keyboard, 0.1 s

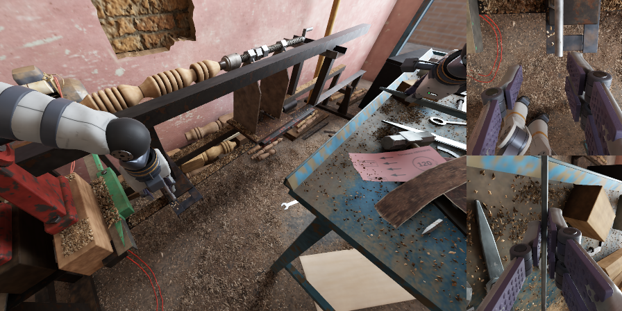R 519 247 453, 40 70 59, 48 -71 52, 6. L -205 415 243, -14 98 16, 76 0 65, 45. Camera 1115, 0 75 67, 100 0 0

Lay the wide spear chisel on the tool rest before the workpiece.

R> a8 r1 i1 q1 x5
